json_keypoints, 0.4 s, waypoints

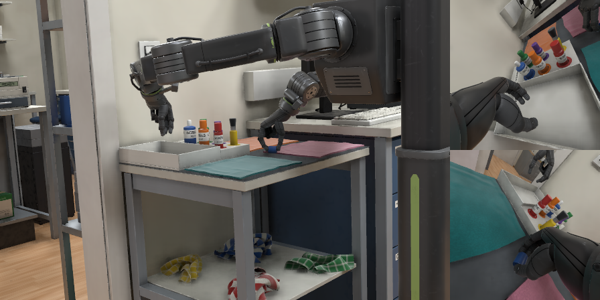R 424 -60 829, 0 0 -100, 88 47 0, 20, tips 13 22 105, 20 55 105, 5 54 105, -8 36 47, -18 35 42. L 617 186 898, 0 0 -100, -53 85 0, 35, tips 13 -15 104, 20 -63 105, 5 -63 105, -8 -34 55, -18 -33 50. Base. Camera -671 1260 1095, 69 -71 -15, -72 -69 -5
{"right": {"points": [424.0, -59.5, 948.8, 406.3, -69.0, 828.9, 441.4, -50.2, 828.8], "thumb": [12.7, 21.8, 104.6], "index": [20.1, 54.7, 104.7], "middle": [5.3, 53.7, 105.0], "ring": [-8.2, 36.1, 47.0], "little": [-18.3, 34.9, 42.5]}, "left": {"points": [617.3, 185.7, 1018.3, 602.6, 209.4, 898.4, 632.1, 162.6, 898.3], "thumb": [12.7, -15.4, 104.4], "index": [20.0, -63.2, 105.2], "middle": [5.0, -63.4, 105.3], "ring": [-8.4, -33.6, 55.4], "little": [-17.9, -32.7, 49.8]}, "base": [0.0, 0.0, 0.000]}

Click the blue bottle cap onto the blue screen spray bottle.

{"right": {"points": [423.7, -58.8, 945.6, 412.8, -65.2, 825.6, 435.1, -54.4, 825.6], "thumb": [13.7, 31.0, 102.3], "index": [19.1, 49.8, 103.2], "middle": [5.4, 49.4, 104.0], "ring": [-8.2, 36.3, 46.9], "little": [-18.1, 34.9, 42.4]}, "left": {"points": [617.4, 185.7, 1018.2, 602.6, 209.5, 898.2, 632.2, 162.7, 898.1], "thumb": [12.7, -14.9, 104.4], "index": [19.9, -62.6, 105.1], "middle": [5.0, -63.5, 105.2], "ring": [-8.5, -33.6, 55.5], "little": [-17.3, -32.7, 49.0]}}
